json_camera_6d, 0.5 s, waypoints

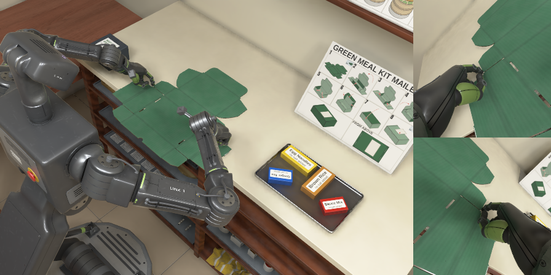R 21 30 1582, -10 69 72, 65 -50 57, 0, tips 33 78 95, 28 110 121, 6 40 64, -10 37 59, -22 37 55. L -271 -195 1758, -8 68 73, -72 46 -52, 0, tips 33 -78 94, 30 -110 121, 5 -41 64, -10 -38 59, -22 -38 55. Base. Camera 2084, 5 -65 -76
{"right": {"position": [0.021, 0.030, 1.582], "rotation": [-0.752, -0.528, 0.395, 0.651, -0.500, 0.571], "gripper": 0.000, "thumb": [0.033, 0.078, 0.095], "index": [0.028, 0.110, 0.121], "middle": [0.006, 0.040, 0.064], "ring": [-0.010, 0.037, 0.059], "little": [-0.022, 0.037, 0.055]}, "left": {"position": [-0.271, -0.195, 1.758], "rotation": [0.690, 0.563, -0.455, -0.719, 0.464, -0.516], "gripper": 0.000, "thumb": [0.033, -0.078, 0.094], "index": [0.030, -0.110, 0.121], "middle": [0.005, -0.041, 0.064], "ring": [-0.010, -0.038, 0.059], "little": [-0.022, -0.038, 0.055]}, "base": [0.000, 0.000, 0.000]}

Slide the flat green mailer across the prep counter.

{"right": {"position": [0.029, 0.016, 1.570], "rotation": [-0.765, -0.516, 0.386, 0.634, -0.494, 0.595], "gripper": 0.000, "thumb": [0.033, 0.078, 0.095], "index": [0.029, 0.101, 0.124], "middle": [0.006, 0.041, 0.063], "ring": [-0.010, 0.037, 0.059], "little": [-0.022, 0.037, 0.055]}, "left": {"position": [-0.265, -0.205, 1.746], "rotation": [0.676, 0.578, -0.457, -0.728, 0.432, -0.532], "gripper": 0.000, "thumb": [0.033, -0.078, 0.094], "index": [0.029, -0.093, 0.126], "middle": [0.005, -0.040, 0.064], "ring": [-0.010, -0.038, 0.059], "little": [-0.022, -0.037, 0.055]}, "base": [0.000, 0.000, 0.000]}
